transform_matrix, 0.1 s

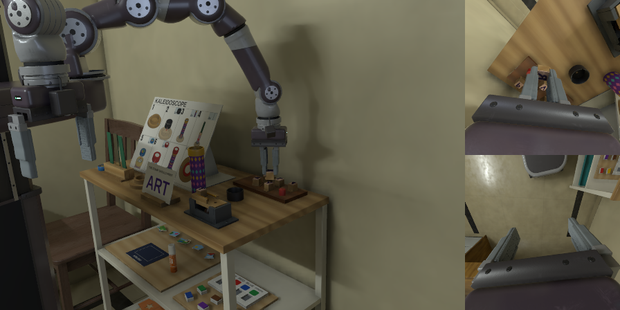R 344 -65 290, 0 0 -100, 0 100 0, 94. L 378 539 105, 0 1 -100, -93 -37 -1, 21. Base. Camera 938 -407 459, -57 78 -27, 81 58 -5
right matrix: -1.000 0.000 -0.002 0.344 0.000 1.000 -0.002 -0.065 0.002 -0.002 -1.000 0.290; gripper: 0.094
left matrix: 0.375 -0.927 0.002 0.378 -0.927 -0.375 0.010 0.539 -0.009 -0.006 -1.000 0.105; gripper: 0.021
base: 0.000 0.000 0.000

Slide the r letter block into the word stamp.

right matrix: -1.000 0.000 -0.001 0.344 0.000 1.000 0.000 -0.065 0.001 0.000 -1.000 0.290
left matrix: 0.105 -0.994 0.004 0.380 -0.994 -0.105 0.008 0.515 -0.008 -0.005 -1.000 0.110; gripper: 0.000
